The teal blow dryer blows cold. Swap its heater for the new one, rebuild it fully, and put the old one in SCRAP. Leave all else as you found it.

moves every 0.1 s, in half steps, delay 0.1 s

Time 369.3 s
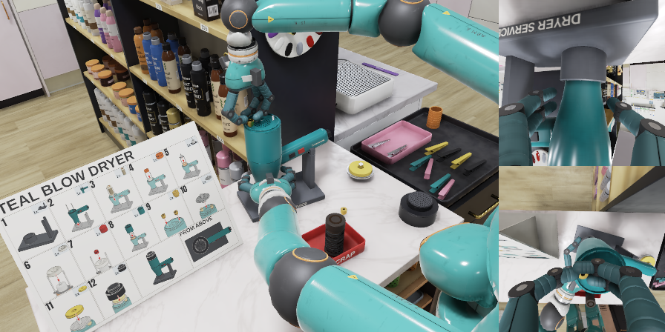C537 R489622452500600500583500555000t500488630i512497626m488514632e563567441 L494662454491534594400500490074t500546645i512455647m488455647e507609332

R507504503498616499500
R506504500498616499500
R506504500498614499500
R507504499500614500500
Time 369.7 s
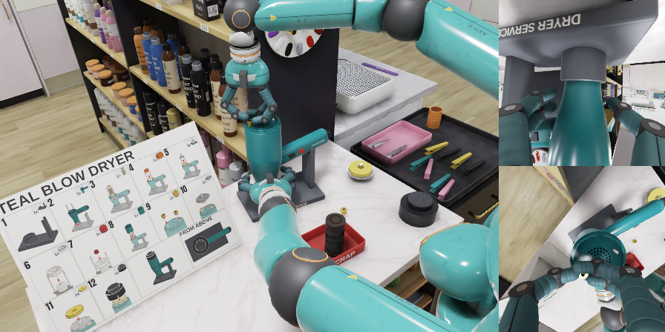C537 R490622453500600500596500473000t500488630i512497626m488514632e564565442 L494662454491534594400500490074t500546645i512455647m488455647e507609332

R505504498500612500500
R503504497497598501500
R503504497497584501500
R503504497500576500500e503488499
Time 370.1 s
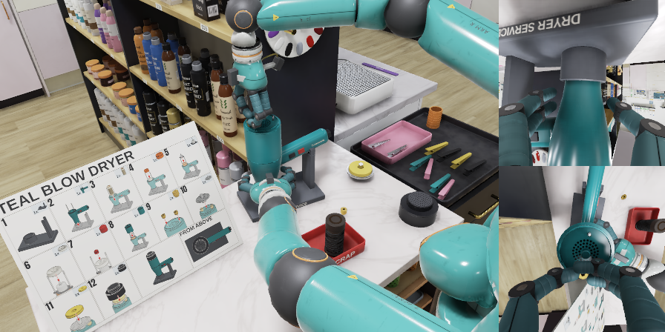C537 R491622452500600500548500412000t500488630i512497626m488514632e565564442 L494662454491534594400500490074t500546645i512455647m488455647e507609332

R502504496500576500500
R502504496498576499500
R502504496498574499500
R500504496498574499500
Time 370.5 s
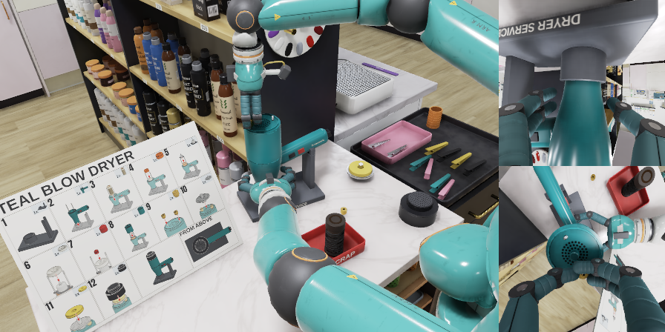C537 R491622451500600500492500400000t500488630i512497626m488514632e566562442 L494662454491534594400500490074t500546645i512455647m488455647e507609332

R500504496498574499500
R500504496500574500500
R500504496500574500500
R497504497498574499500
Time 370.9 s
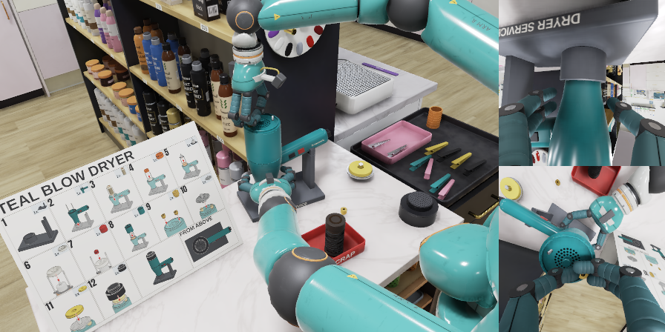C537 R491622451500600500441500419000t500488630i512497626m488514632e566561441 L494662454491534594400500490074t500546645i512455647m488455647e507609332

R497504497498576499500
R497504497498574499500
R497504497498568499500e494490493
R498504499500544500500
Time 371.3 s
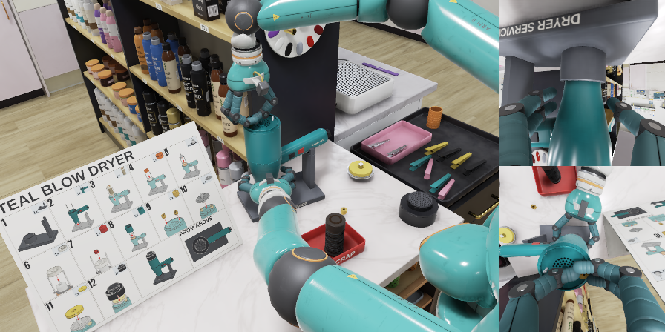C537 R490622450500600500407500463000t500488630i512497626m488514632e565560440 L494662454491534594400500490074t500546645i512455647m488455647e507609332

hold
hold
hold
Rt500512492i500498498m500484492
Rt500504498i500499500m500494498
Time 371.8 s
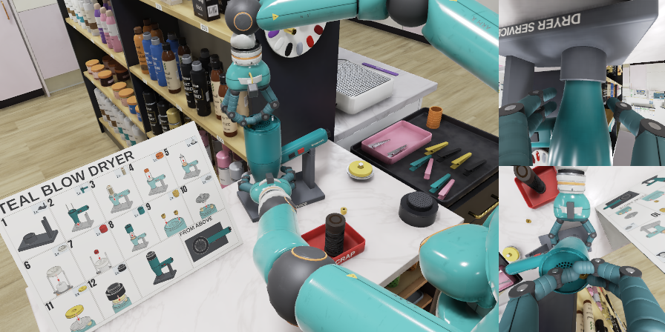C537 R490622450499600500402499482000t500488630i512498626m488514632e565558440 L494662454491534594400500490074t500546645i512455647m488455647e506609332

R500504500499498497500t500499500i500501500m500501500
R500504500499490497500t500498500i500502500m500502500
R502504501500456500500t500496500i500503500m500504500
R504502502502420501500t500495500i500505500m500505500
R505500504502402501500t500495499i500513502m500504499
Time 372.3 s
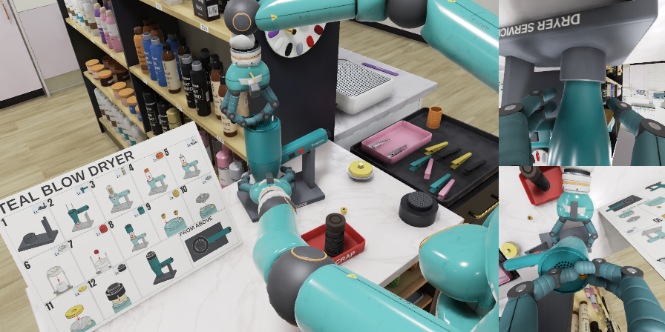C537 R490622450500600500405500468004t500486630i512499626m488515632e565559440 L494662454491534594400500490074t500546645i512455647m488455647e506609332

R503500503501398498500t500498499i500513503m500500499
R502502505501398498500i500511503m500498499
R500502504502398501500t500501500
R502500505502400501500i500503502
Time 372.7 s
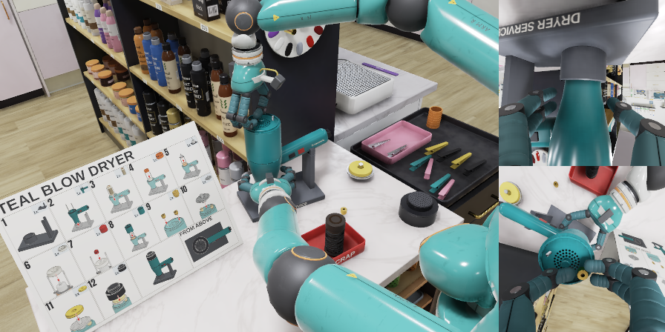C537 R491622451501600500452500413015t500482630i512512629m488518631e565561441 L494662454491534594400500490074t500546645i512455647m488455647e506609332

R500500504502400501500m500499500
R500502504501400498500
R498502506501398498500
R496500505502398501500
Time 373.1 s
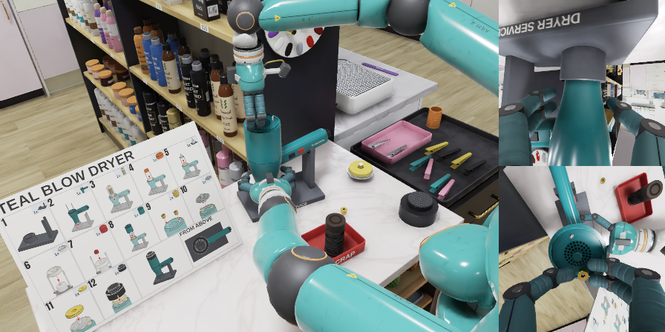C537 R491623452500600500524500403015t500483630i512515631m488516631e566563442 L494662454491534594400500490074t500546645i512455647m488455647e506609332

R498500504502406501500e498502499
R499500502500442500500
R499500502500478500500
hold
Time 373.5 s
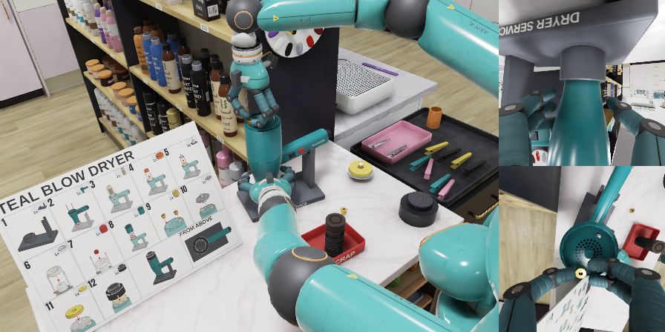C537 R490622453500600500576500435015t500483630i512515631m488516631e565564442 L494661454491534594400500490074t500546645i512455647m488455647e507609332

R500502500
Rt500504500i500496501m500495500
Rt500505500
R500500500500502500500t500505500i500495501m500495500
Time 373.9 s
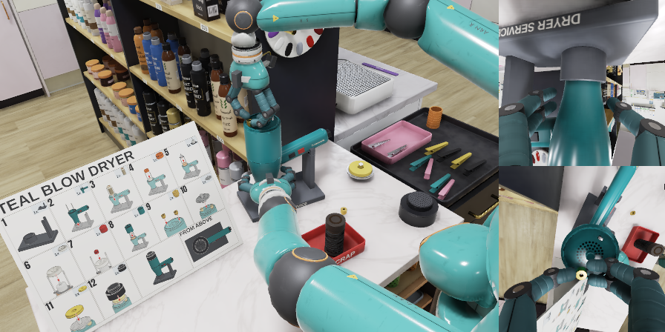C537 R490622453500600500578500437011t500485630i512513630m488514631e565564442 L494662454491534594400500490074t500546645i512455647m488455647e507609332

Rt500498500i500495500m500494500
R500502500500502500500i500495500m500499499
Ri500495500
R499502502500502500500t500507496i500497498m500496497
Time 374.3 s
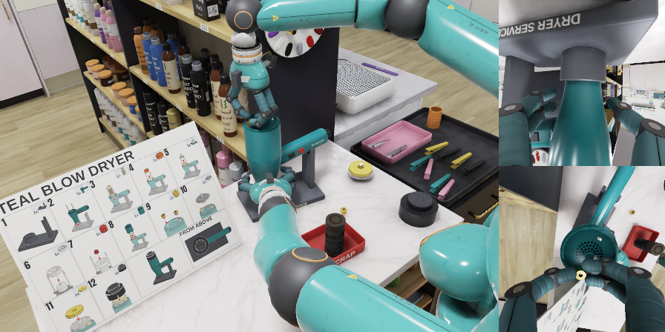C537 R491622453500600500577500436007t500484630i512507631m488511631e565564442 L494662454491534594400500490074t500546645i512455647m488455647e507609332

R499502502500510500500t500507497m500495498
R500502500500520500500t500507497i500499498m500494498
R501502498500542500500i500499499m500493497
R503502497500564500500t500507496i500499499m500492496
